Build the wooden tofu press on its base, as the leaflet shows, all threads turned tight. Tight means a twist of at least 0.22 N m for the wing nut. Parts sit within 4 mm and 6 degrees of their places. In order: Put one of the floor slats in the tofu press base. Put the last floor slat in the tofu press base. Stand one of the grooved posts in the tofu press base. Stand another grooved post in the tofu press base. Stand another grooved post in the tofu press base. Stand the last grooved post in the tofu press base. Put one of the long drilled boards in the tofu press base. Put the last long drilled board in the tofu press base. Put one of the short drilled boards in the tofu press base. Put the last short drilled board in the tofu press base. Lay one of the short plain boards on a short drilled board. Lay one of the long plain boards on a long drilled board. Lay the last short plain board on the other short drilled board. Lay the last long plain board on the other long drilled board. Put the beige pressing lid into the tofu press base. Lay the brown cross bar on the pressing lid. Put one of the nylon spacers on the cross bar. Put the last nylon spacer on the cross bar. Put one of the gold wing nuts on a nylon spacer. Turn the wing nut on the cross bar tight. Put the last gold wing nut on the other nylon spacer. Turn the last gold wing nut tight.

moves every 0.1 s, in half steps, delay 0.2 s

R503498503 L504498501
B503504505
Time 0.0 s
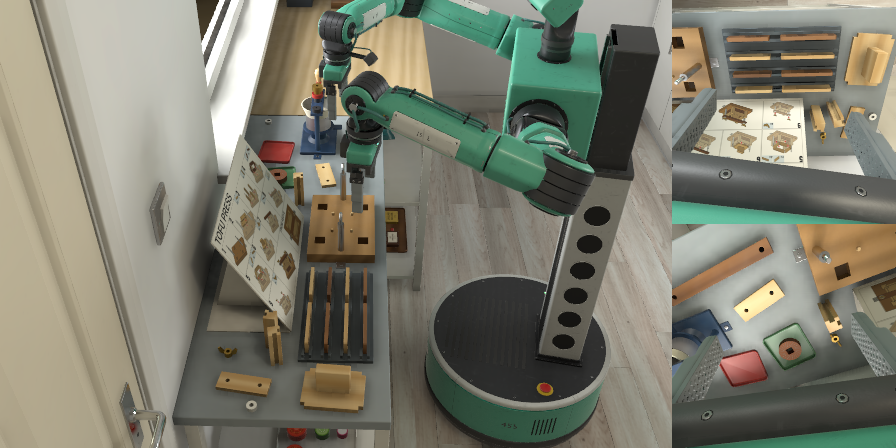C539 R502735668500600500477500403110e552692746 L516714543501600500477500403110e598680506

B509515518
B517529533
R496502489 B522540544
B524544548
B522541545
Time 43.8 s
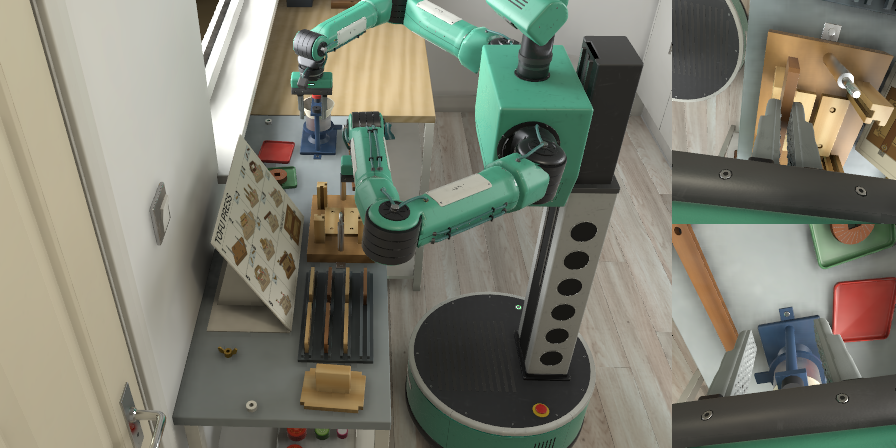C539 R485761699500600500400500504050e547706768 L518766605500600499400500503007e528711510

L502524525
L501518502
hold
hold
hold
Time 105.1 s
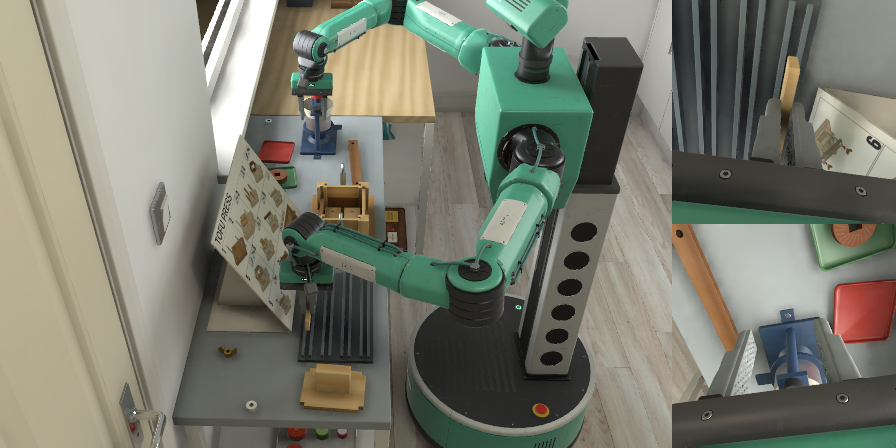C539 R485761698500600500400500504050e546707768 L486783537500600500400500504007e559720483

L509466615e434484546
L509466615500500502500
L508466615
L508466613
L508466615e431478572
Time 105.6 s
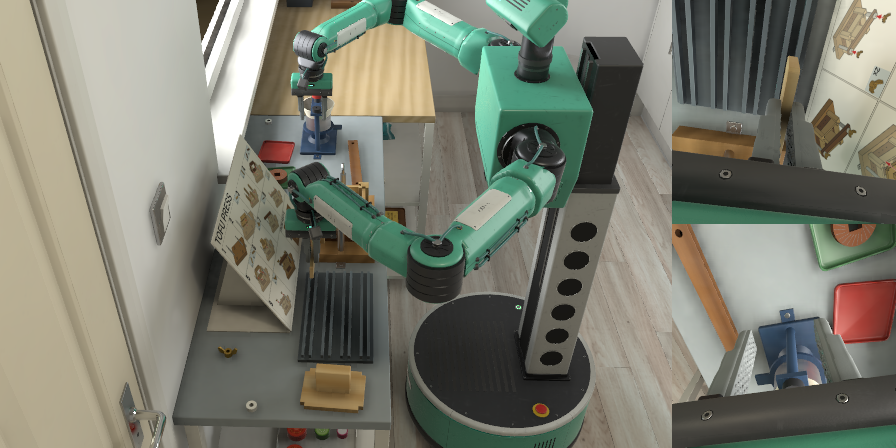C539 R485761698500600500400500504050e546707768 L488774566500600499400500504007e545716492

L508466615
L508466613
L508466613500500500500
L507480607e449482584
L506506594e456498580
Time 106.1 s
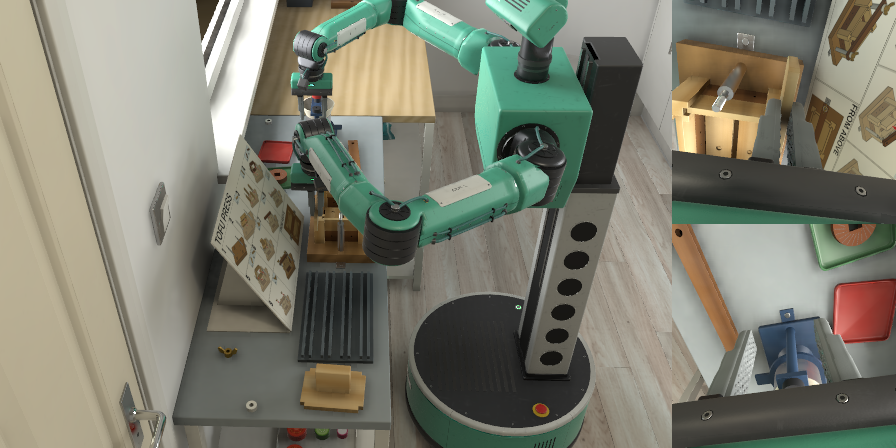C539 R485761699500600500400500504050e546707768 L489766597499600499400499504007e527711512

L505524565e470512557
L503534530
L503526505
L503512497
hold
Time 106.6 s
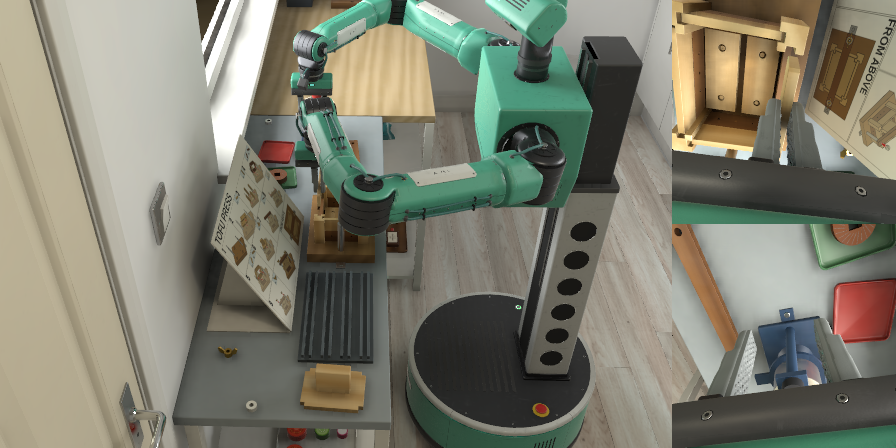C539 R485761699500600500400500504050e546707768 L491768619499600498400499504007e517711530

hold
hold
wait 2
L501498496
hold
hold
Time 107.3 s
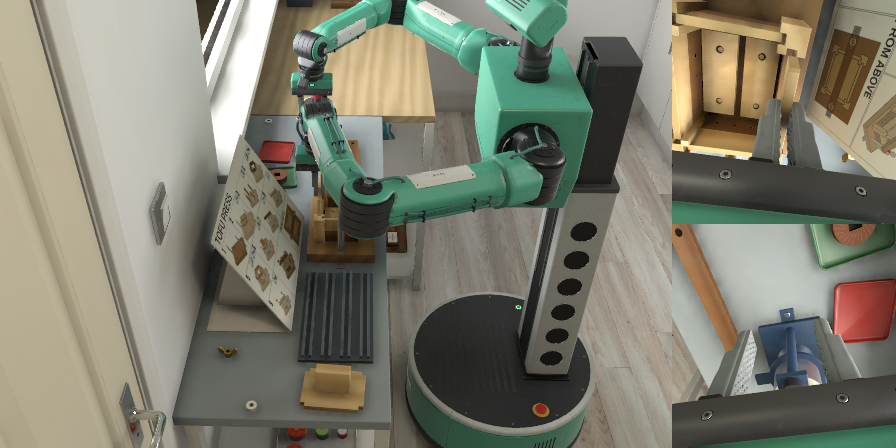C539 R485761699500600500400500504050e546707768 L491770618499600499400499504007e517712529

hold
L504506499500498500500
L505514497
L503516497
L502518499
L502532499
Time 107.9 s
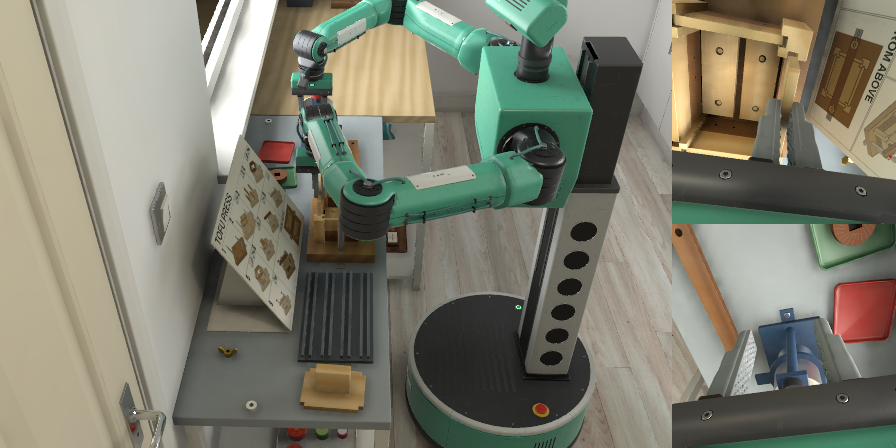C539 R485761699500600500400500504050e546707768 L491771618499600499400499503007e517713529

L502544499
L502540499
L500528498
L502514499
hold
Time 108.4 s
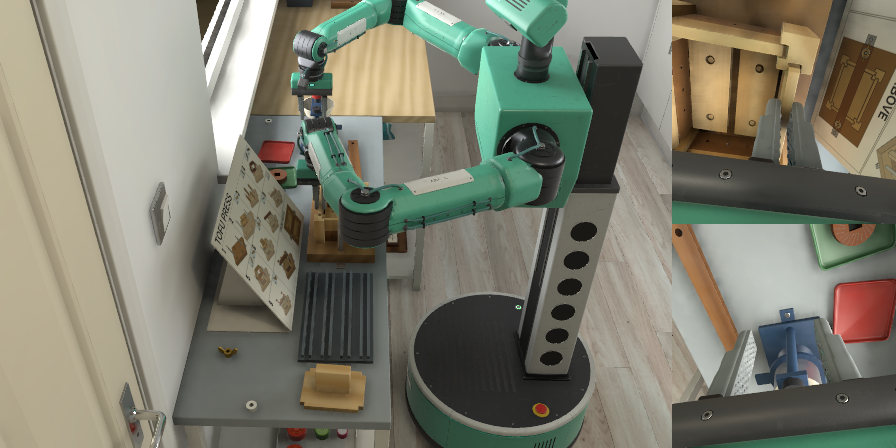C539 R485761699500600500400500504050e546707768 L491780618499600499400499503007e517718529

hold
L502498499500500502511
hold
L502498499500500500500
hold
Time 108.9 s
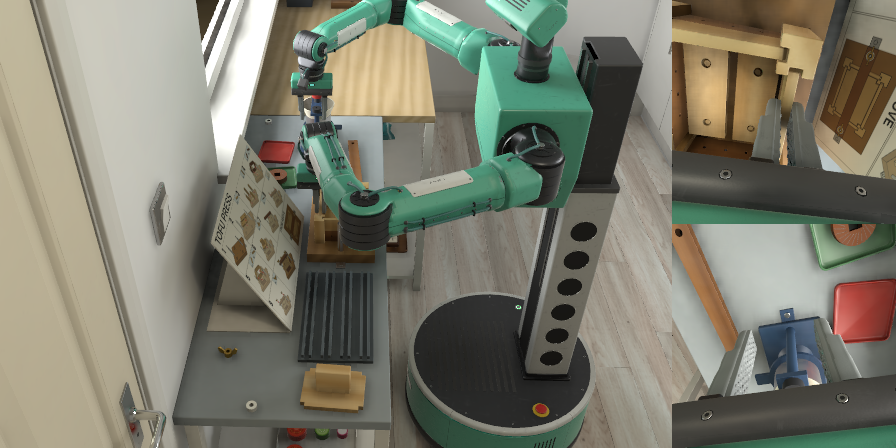C539 R485761699500600500400500504050e546707768 L491782618499600499400499503013e517719529

R504500499 L500496498
R518506492 L500480498
R537518484500498500500 L504462491e503476495
R564534474500496500500 L518456457
R589550464500492500500 L532460419500502500540
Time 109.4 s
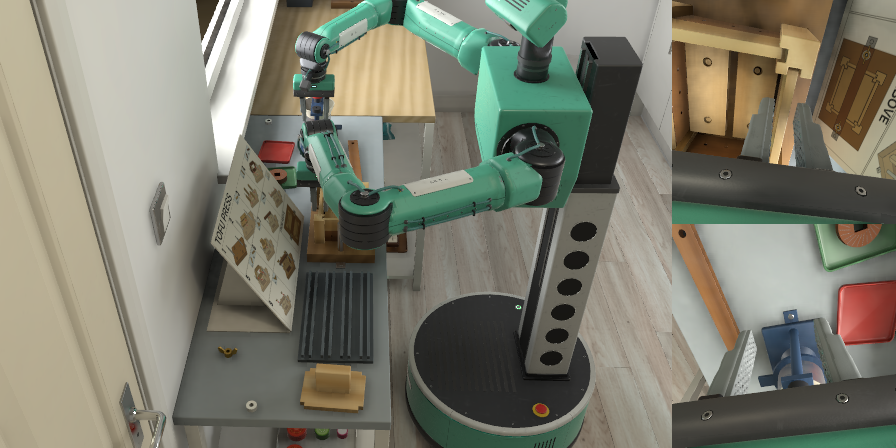C539 R488763697500600500400500503050e547707769 L491778617499600499400499503018e517716528

R601562456502492500500 L539478390500502500540
R599572458500494500500 L543498379500502500540
R575588469500494500500e494534499 L544508375500502498540e585506395
R485484505500500500500e497494497 L504498501502502500500
L500496502503500503469
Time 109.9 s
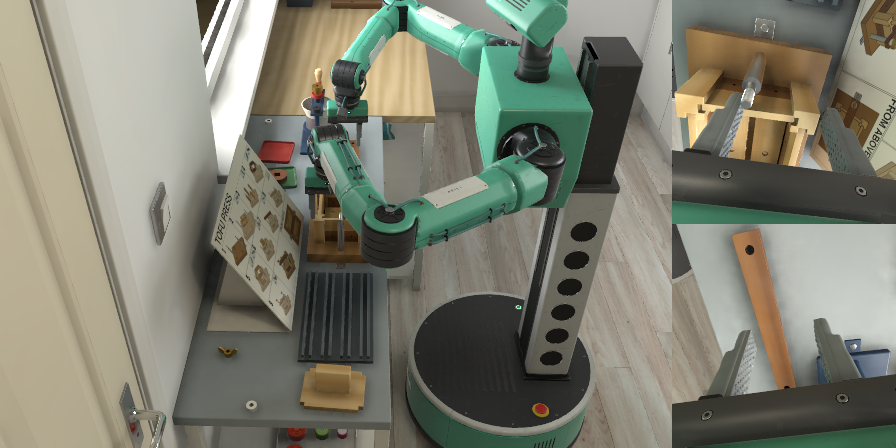C539 R510780688499600500400499497050e549713771 L497774600498600499400498504076e527714512

R485468505500502500500
hold
hold
R507502498 L497490505
R520512493 L500480508
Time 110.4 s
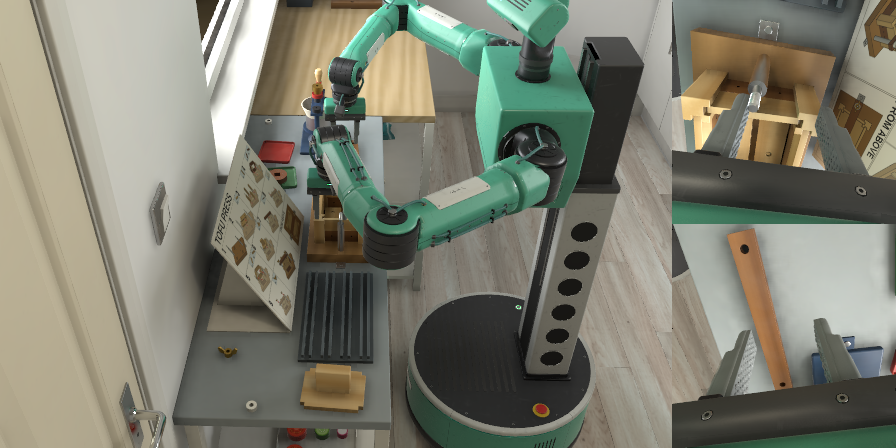C539 R507775689499600501400499498050e549713771 L498773600498600501400498503057e528715511

R533532489498498500500 L501466506
R540552487498496500500 L503456497
R531566489 L504438468
R516570492 L503434437500502500538
R509554496 L502464404e559492432
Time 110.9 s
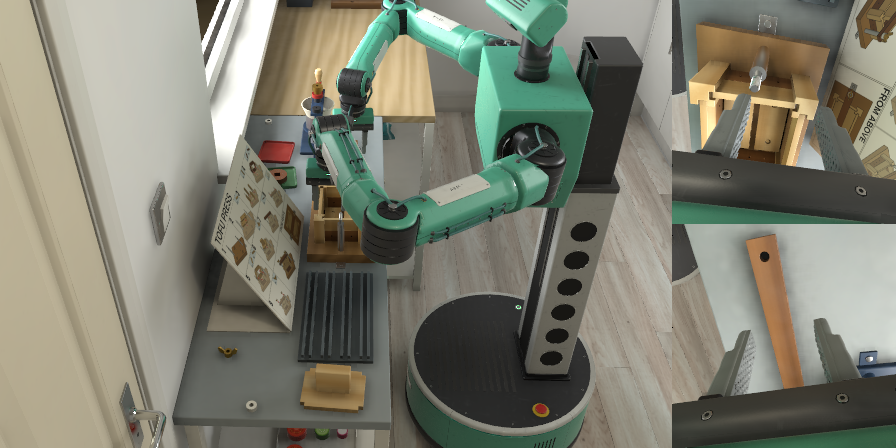C539 R513784687500600500400500496050e549716771 L497765600497600501400497504056e528712511

R504532499 L504504380500502498500e577508420
R502514499 L504524371
L504528373500502500500
L503528375498502500500
L505528376498502500500
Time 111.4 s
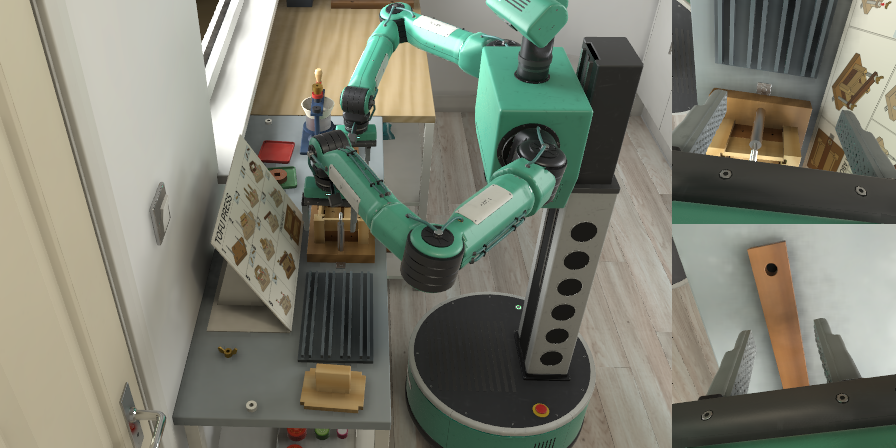C539 R515795686500600500400500496050e548722771 L498762570498600502400498505094e545711492

L503528375498502500500e583512454
L504528373498502500500
L503528375
L503528375498502500500
L503528375498504500500
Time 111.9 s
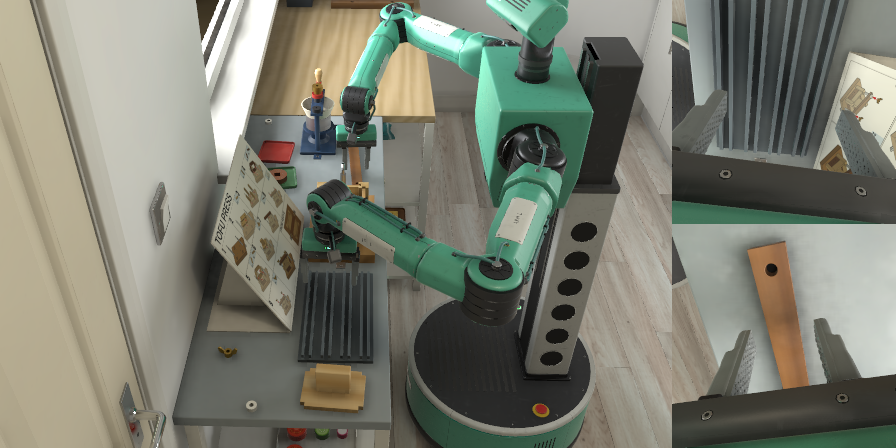C539 R515795686500600500400500496050e548722771 L498771535499600501400499507094e569717478

L505528378
L504526380
L504524388498502501500
L503516417
L502510449
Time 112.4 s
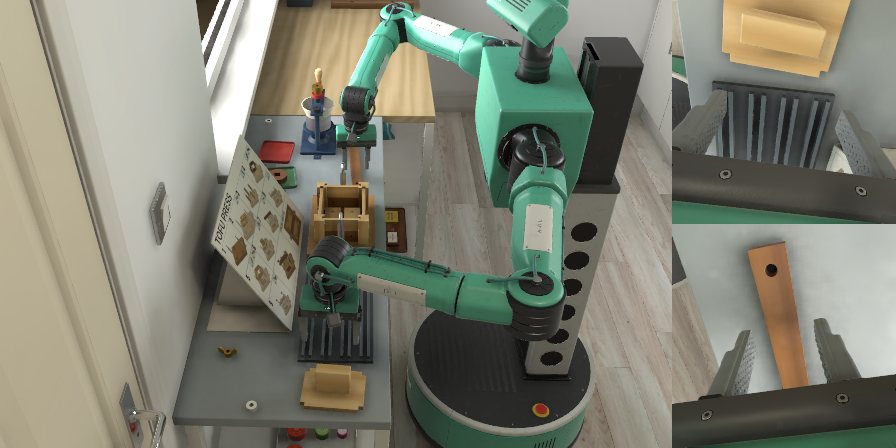C539 R515795686500600500400500496050e548722771 L499779501500600501400500509094e586720472

L501502478
hold
hold
L501498502
hold
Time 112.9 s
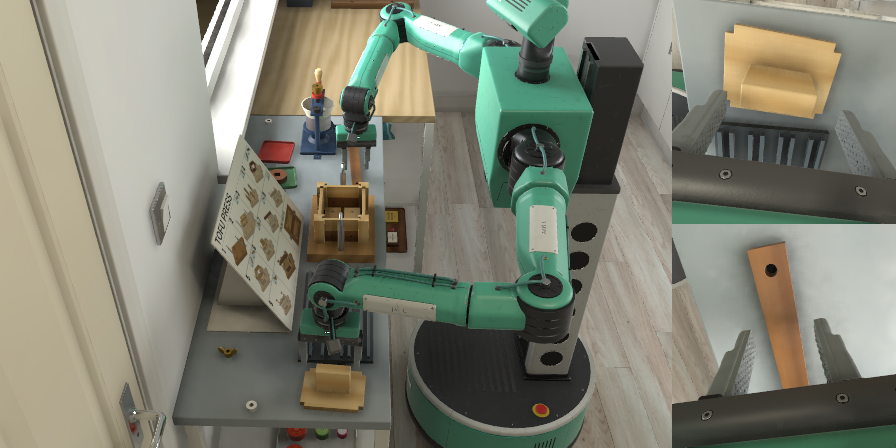C539 R515795686500600500400500496050e548722771 L499781491499600500401499510094e590721471

hold
R501498502 L501496504
R501498504 L501496506
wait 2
R501500502
hold
L503502503500500498500
L508510500
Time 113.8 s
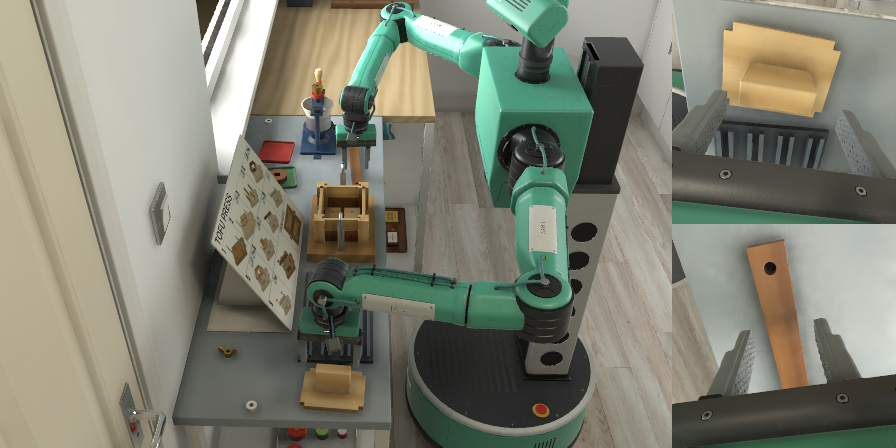C539 R514795686500600500400500496050e548722771 L498781492499600500401499510094e590721471

L511520498
L510530500
L506534501
L502530500
L501520502
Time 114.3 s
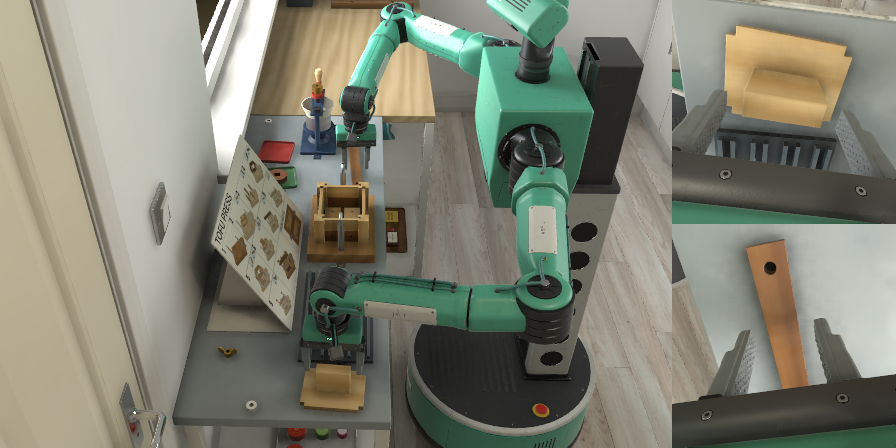C539 R515795686500600500400500496050e548722771 L500787492500600501401500510094e591721471

L501508502
hold
hold
L501496502500500500467
hold
hold
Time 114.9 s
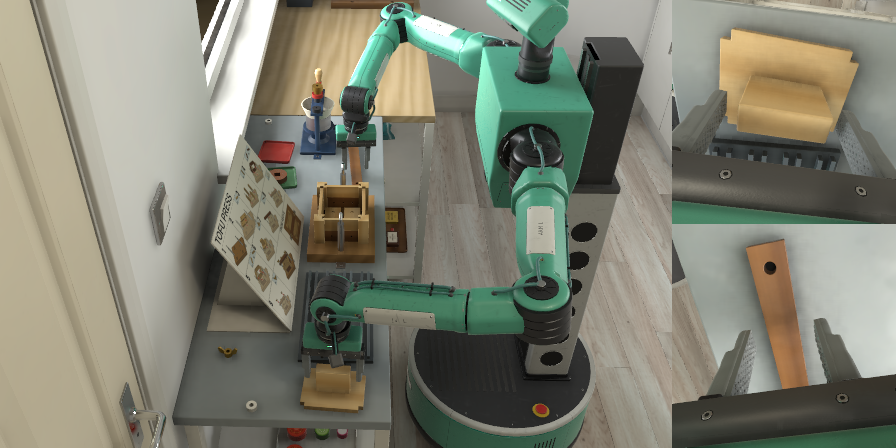C539 R515795687500600500400500496050e548722771 L500791492500600501401500510094e590722471

hold
hold
L504482501
L503462503
L501432521500506500500e494488499
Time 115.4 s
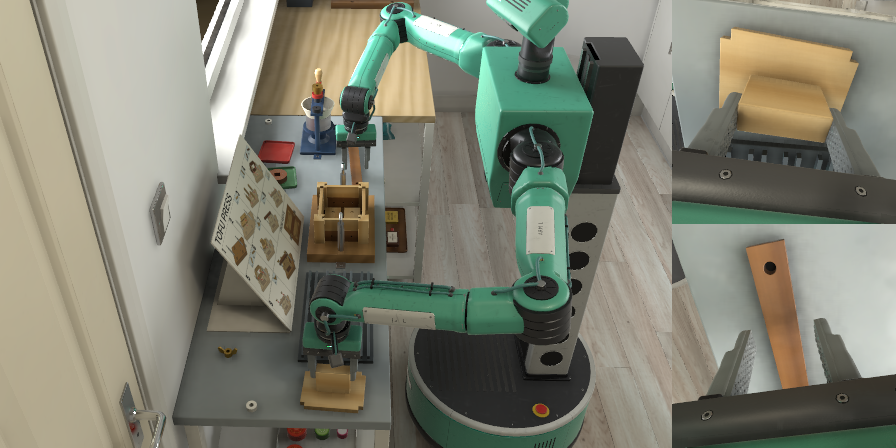C539 R514795686500600500400500496050e548722771 L500791492501600501401501510069e590722471

L502408544498514500500e487486503
Re497500497 L504414577498526500500e476486505
L505436606500534500500e463492510
L506452621500538500500e452492513
L507460627500540498500e443486515
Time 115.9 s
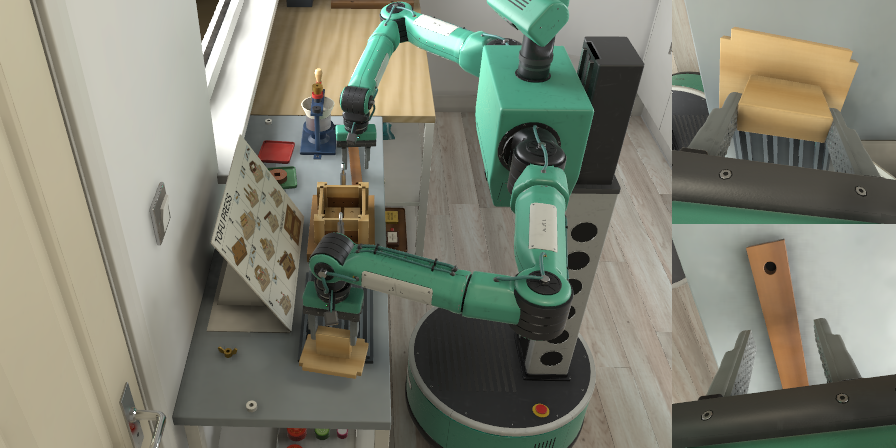C539 R515795687500600500400500496050e548722771 L501771507500600500404501528069e587719472

L507462627502542499500
L507464627502542500500
L507464627500542500500
L507464627500542500500
L507464627502540500500e413476545
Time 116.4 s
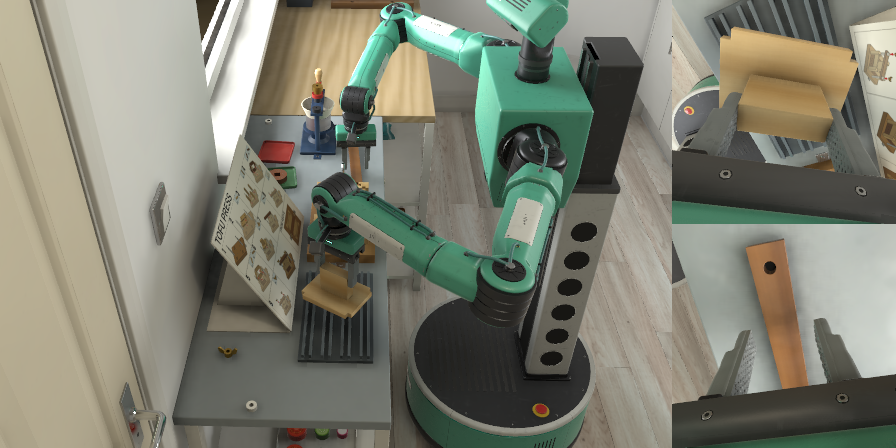C539 R515795687500600500400500496050e548722771 L502761541501600499422501562069e569715478

L507464625502540500500e411474553
L507462627500542500500e407472562
L505464625500540500500e406472574
L505464625500540500500e411472580
Re499494498 L507464625502540500500e415474589
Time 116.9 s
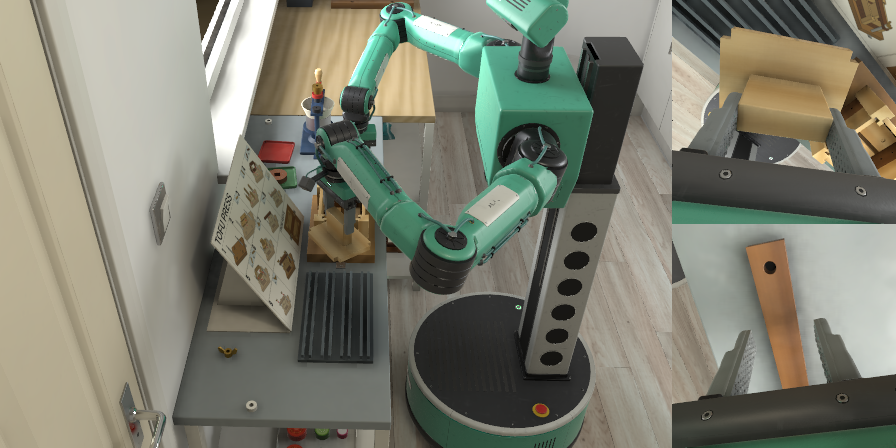C539 R514795687500600500400500496050e548722771 L503751576501600499452501588069e544708494

L507464625502540500500e420476596
L507466625502542500500e427476600
L506486621501540502500e435484602
L506514612501536502500e444498598
L505552583500528500500
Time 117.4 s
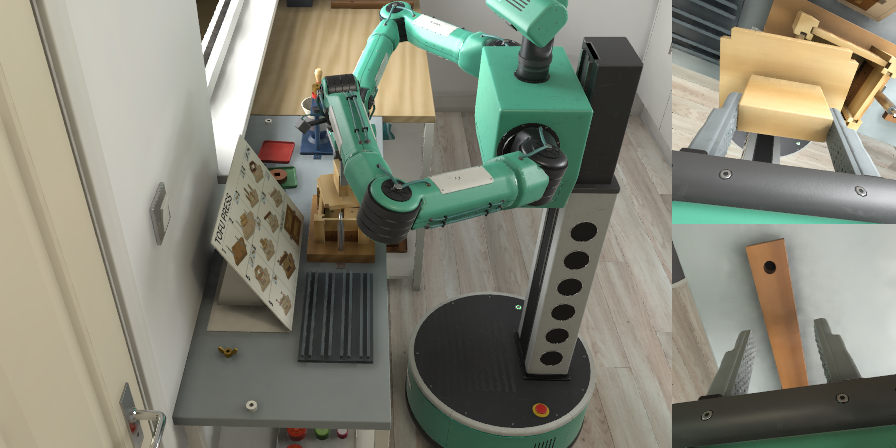C539 R514795687500600500400500496050e548722771 L504744607500600499485501599069e527702515

L503580548500516500500
L502578517502506500500
L504558501502502500500
L503530497
hold
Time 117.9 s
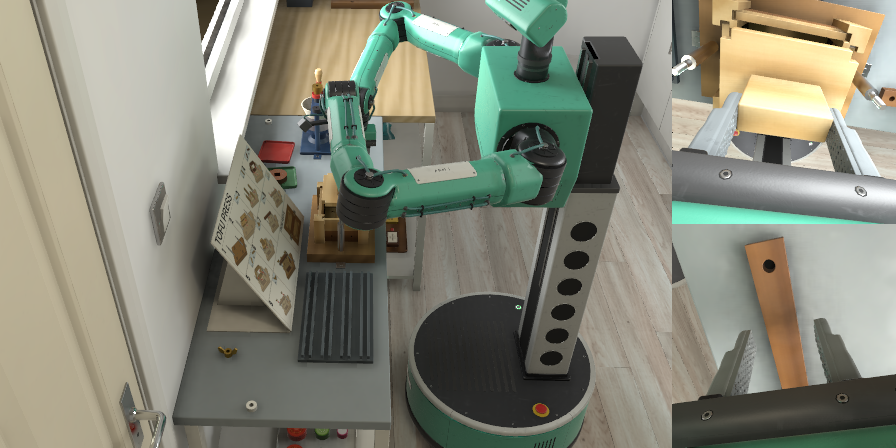C539 R514795687500600500400500496050e548722771 L505760623500600499503501600069e517708531

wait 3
L502498499
L503498497
L503498495
hold
L502498499
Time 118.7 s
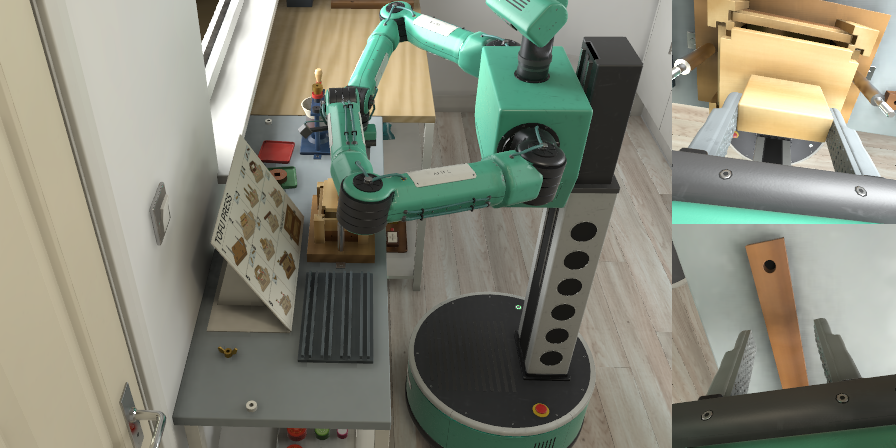C539 R514795687500600500400500496050e548722771 L505762623500600499503501600069e517710531

hold
hold
R503512497 L502506500
R505528495502498500500 L500512502500500498500
R503534495 L500516502
R503530497 L502518500
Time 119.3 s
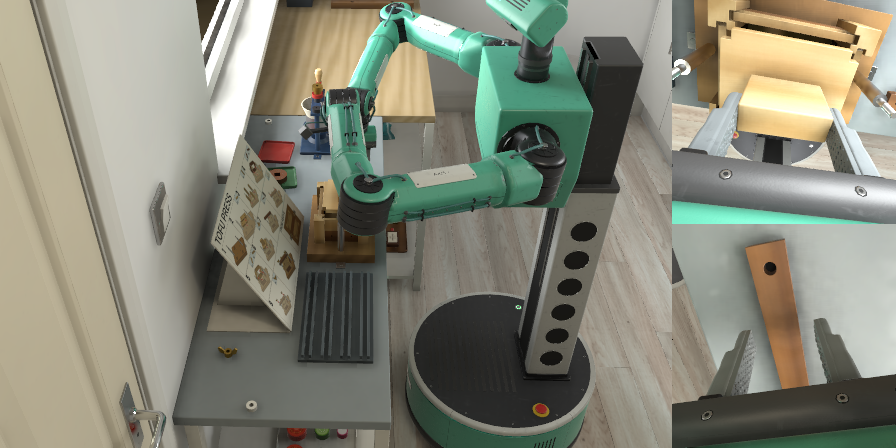C539 R515797687500600500400500496050e548722771 L505764623500600499503501600069e517711531

R502518499 L502526499e499508504
L502540499
L502552499
L502558499
L502548499
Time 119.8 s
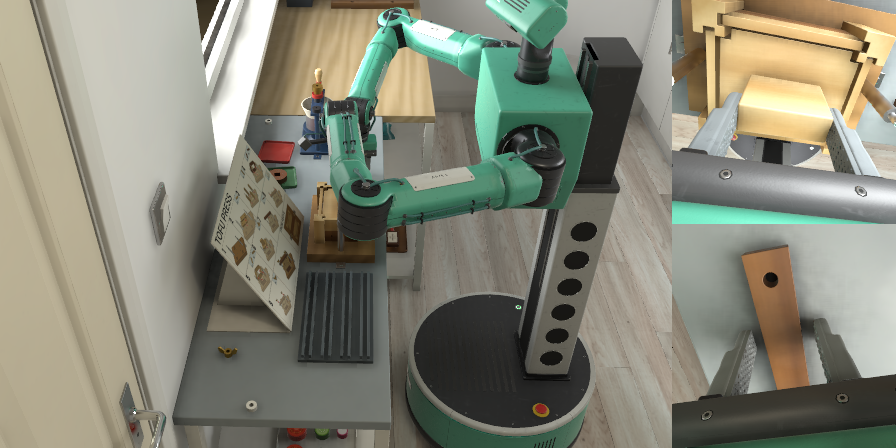C539 R515803686500600501400500496050e547726770 L505772623501600499503501600069e516714531

L502528499
L502512499
hold
hold
hold
